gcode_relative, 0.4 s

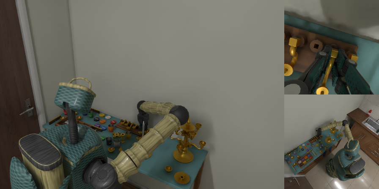R 758 124 52, 17 4 -98, 20 -98 0, 13. Camera -463 -869 1174, 68 57 -46, 66 -75 4

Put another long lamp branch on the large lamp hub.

G91 G1 X-0.7 Y-0.4 Z16.5 A0.0 B0.0 C0.0 S0.3
